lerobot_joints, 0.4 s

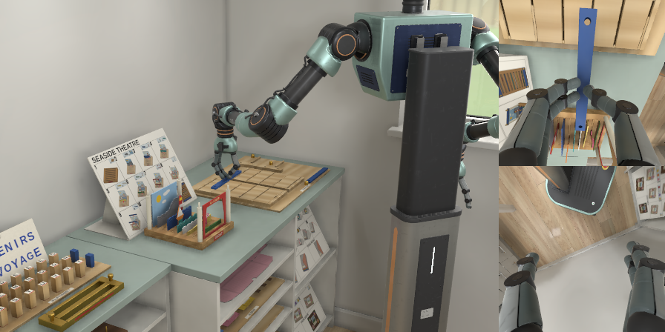R joints -58 6 126 4 -67 -16, 95 -254 70, 0 0 -100, 94 34 0, 126, tips 0 -75 146, 12 74 147, -12 74 147. L joints 3 39 83 40 -88 40, 429 478 133, 0 -2 -100, -72 -69 1, 4, tips 0 11 144, 12 -10 146, -12 -10 145. Torso joints 917. Base. Camera -1579 1117 882, 89 -32 -32, -34 -94 0
{"right_j1.pos": -58.2, "right_j2.pos": 6.3, "right_j3.pos": 125.6, "right_j4.pos": 3.6, "right_j5.pos": -67.3, "right_j6.pos": -16.0, "right_grip.pos": 100, "right_thumb_x.pos": 0.0, "right_thumb_y.pos": -74.9, "right_thumb_z.pos": 145.6, "right_index_x.pos": 11.5, "right_index_y.pos": 73.7, "right_index_z.pos": 146.7, "right_middle_x.pos": -11.5, "right_middle_y.pos": 73.7, "right_middle_z.pos": 146.7, "left_j1.pos": 3.5, "left_j2.pos": 39.0, "left_j3.pos": 83.4, "left_j4.pos": 40.0, "left_j5.pos": -88.3, "left_j6.pos": 39.8, "left_grip.pos": 3, "left_thumb_x.pos": 0.0, "left_thumb_y.pos": 10.6, "left_thumb_z.pos": 144.2, "left_index_x.pos": 11.5, "left_index_y.pos": -9.9, "left_index_z.pos": 145.6, "left_middle_x.pos": -11.5, "left_middle_y.pos": -10.1, "left_middle_z.pos": 145.2, "t1.pos": 917.4, "forward.pos": 0.0, "left.pos": 0.0, "turn_left.pos": 0.0}

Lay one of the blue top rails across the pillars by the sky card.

{"right_j1.pos": -58.2, "right_j2.pos": 6.4, "right_j3.pos": 125.6, "right_j4.pos": 3.8, "right_j5.pos": -67.2, "right_j6.pos": -15.9, "right_grip.pos": 100, "right_thumb_x.pos": 0.0, "right_thumb_y.pos": -74.9, "right_thumb_z.pos": 145.6, "right_index_x.pos": 11.5, "right_index_y.pos": 73.6, "right_index_z.pos": 146.8, "right_middle_x.pos": -11.5, "right_middle_y.pos": 73.6, "right_middle_z.pos": 146.8, "left_j1.pos": 3.5, "left_j2.pos": 39.0, "left_j3.pos": 83.5, "left_j4.pos": 39.9, "left_j5.pos": -88.4, "left_j6.pos": 39.9, "left_grip.pos": 0, "left_thumb_x.pos": 0.0, "left_thumb_y.pos": 2.1, "left_thumb_z.pos": 140.2, "left_index_x.pos": 11.5, "left_index_y.pos": -3.6, "left_index_z.pos": 143.3, "left_middle_x.pos": -11.5, "left_middle_y.pos": -4.8, "left_middle_z.pos": 143.0, "t1.pos": 917.4, "forward.pos": 8.3, "left.pos": 15.0, "turn_left.pos": 10.4}
